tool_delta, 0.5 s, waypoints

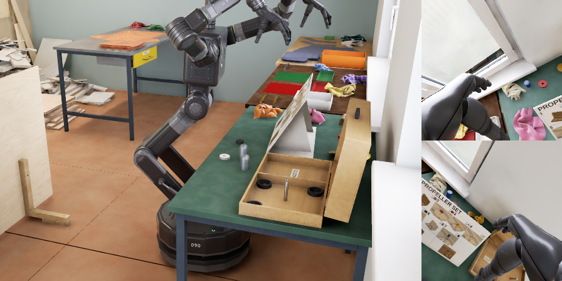R 245 297 1867, 0 100 0, 99 0 -15, 96, tips 15 -12 123, 21 106 124, 4 106 125, -13 107 122, -28 104 102. L 484 280 2224, 0 100 0, -99 0 15, 96, tips 15 12 123, 21 -106 124, 4 -106 125, -13 -107 122, -28 -104 102. Base. Camera 1556, 1 36 93, 100 -2 0

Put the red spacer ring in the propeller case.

R499502501500500500500 L501498501500500500500 B526477363
